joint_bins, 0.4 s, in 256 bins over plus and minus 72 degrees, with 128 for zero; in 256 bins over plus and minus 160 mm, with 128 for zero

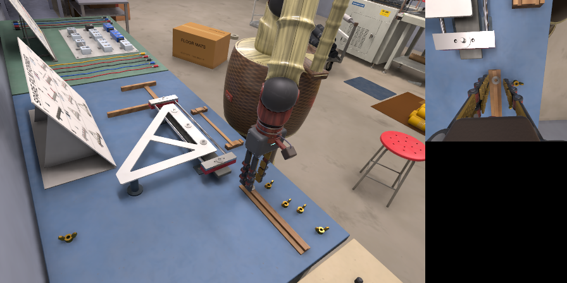R joints -56 26 40 88 0 26 136, 333 454 52, 0 0 -100, -98 -19 0, 36. Torso joints 318. Base. Camera 702 879 605, -36 -69 -63, -92 38 11

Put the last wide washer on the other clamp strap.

128 131 129 126 128 126 128 69 128 128 128 128
